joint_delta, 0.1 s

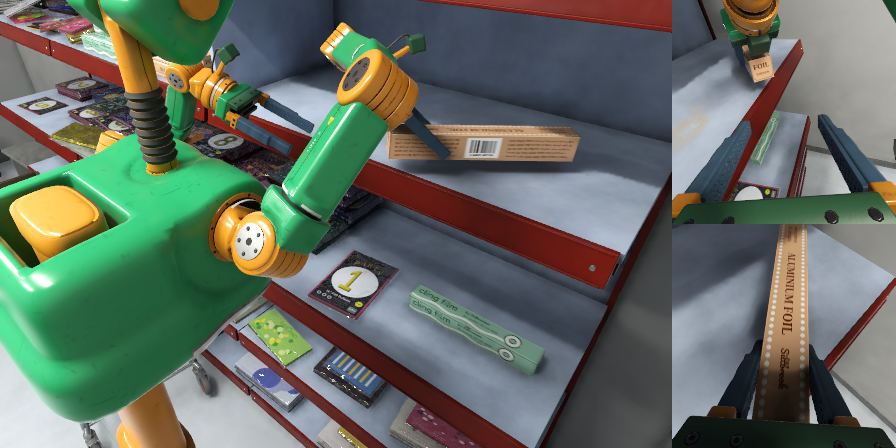R joints 141 17 -119 88 95 -98 -76, 448 -193 479, 45 -55 -70, -76 -65 2, 44. L joints 56 39 -11 139 95 -81 -165, 305 8 487, 30 -87 -38, -94 -33 0, 80. Torso joints 903. Camera -195 -526 820, 61 54 -58, 66 -75 -1

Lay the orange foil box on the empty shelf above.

R472501507465457552427490 L499500500499501500498500
